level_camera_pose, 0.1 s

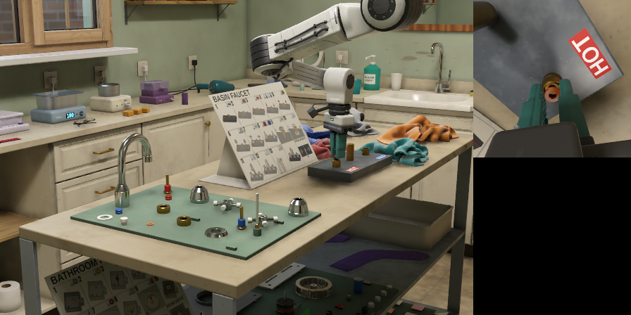R 309 452 2010, 0 100 1, 45 1 -89, 17. Base. Camera 529, 0 23 97, 100 0 0
R577613752500600501545501411017 B500500500

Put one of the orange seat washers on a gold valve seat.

R577614752501600500545499411014
